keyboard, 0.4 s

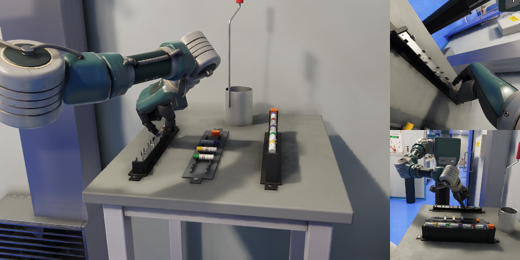R -86 299 858, 10 89 45, -98 1 20, 2, tips 15 34 125, 16 58 126, 7 44 67, -10 42 59, -22 41 53. Base. Camera 1214, -1 33 94, 100 3 0

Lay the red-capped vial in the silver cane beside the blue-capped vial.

> z7 thumb 0 -4 0 index -1 6 0 middle 0 -1 3 ring 0 0 2 little 0 -1 3
